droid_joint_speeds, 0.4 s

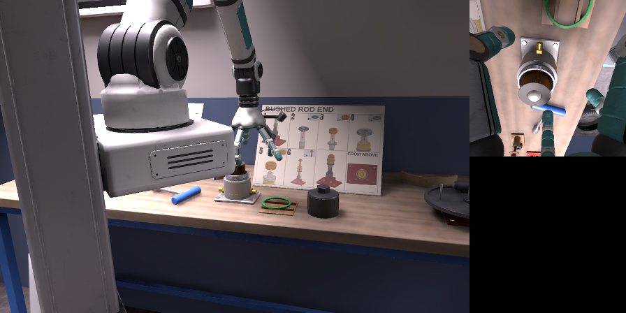R joints -41 37 106 1 37 -134, 451 346 971, 0 0 -100, -100 9 0, 117, tips 0 -69 147, 113 -37 129, 38 53 147, -38 53 147, -113 -36 129. Torso joints 798. Camera -113 -629 1268, 45 86 -26, 88 -47 -4

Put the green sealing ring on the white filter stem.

[0.29, 0.12, 0.08, -0.03, -0.19, -0.38, 0.37, 0.000, 0.014, 0.000, 0.000, 0.000, 0.000, -0.006, -0.009, 0.000, 0.006, -0.009, 0.000, 0.000, 0.000, 0.000, 0.000]
